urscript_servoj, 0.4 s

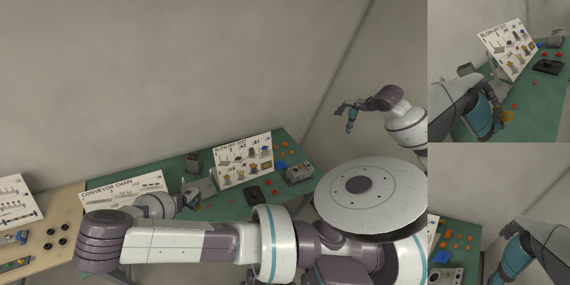R joints 109 57 -52 113 -107 101 -132, 667 -276 1340, 0 0 -100, 100 0 0, 119, tips 21 -14 152, 30 130 154, 6 130 155. L joints 46 121 -74 134 15 4 84, 338 481 948, -3 -24 -97, -99 15 -1, 0, tips 24 -48 133, 28 -66 135, 9 -56 79. Torso joints 496. Base. Camera -167 371 2012, 68 3 -73, 6 -100 1
servoj([1.8966, 0.9933, -0.9151, 1.9744, -1.8756, 1.7543, -2.3079]) # right
rq_move(0) # right
set_thumb([0.021, -0.014, 0.152]) # right
set_index([0.030, 0.130, 0.154]) # right
set_middle([0.006, 0.130, 0.155]) # right
servoj([0.7960, 2.1204, -1.2987, 2.3336, 0.2703, 0.0628, 1.4681]) # left
rq_move(255) # left
set_thumb([0.024, -0.048, 0.133]) # left
set_index([0.028, -0.066, 0.135]) # left
set_middle([0.009, -0.056, 0.079]) # left
set_torso([0.496])
set_base([0.000, 0.000, 0.0000])

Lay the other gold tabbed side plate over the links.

servoj([1.8972, 0.9924, -0.9158, 1.9740, -1.8766, 1.7553, -2.3082]) # right
servoj([0.8365, 2.2366, -1.4212, 2.2374, 0.3105, 0.1833, 1.4642]) # left
set_thumb([0.025, -0.055, 0.129]) # left
set_index([0.029, -0.059, 0.131]) # left
set_base([0.000, 0.000, 0.0001])
